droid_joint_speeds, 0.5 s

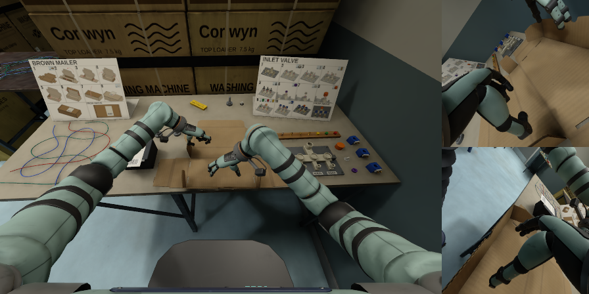R joints 32 19 -32 106 91 -105 0, 379 -14 972, 0 0 -100, 3 100 0, 81, tips 13 -11 103, 18 89 104, 3 90 105. L joints 49 27 -33 65 111 -86 -40, 529 88 955, 1 -14 -99, -3 99 -14, 29, tips 13 -11 91, 13 -68 91, 5 -37 62. Torso joints 355. Base. Head 0 49. Camera 88 0 1481, 63 0 -77, 0 -100 0

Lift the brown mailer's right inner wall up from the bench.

[0.00, 0.00, 0.00, 0.00, 0.00, 0.00, 0.00, 0.00, 0.000, 0.000, 0.000, 0.000, 0.000, 0.000, 0.000, 0.000, 0.000, 0.00, 0.00, 0.00, 0.00, 0.00, 0.00, 0.00, 0.00, 0.001, 0.039, 0.022, 0.009, -0.040, 0.020, -0.002, -0.104, 0.081, 0.000, 0.000, 0.000, 0.000, 0.00, 0.00]
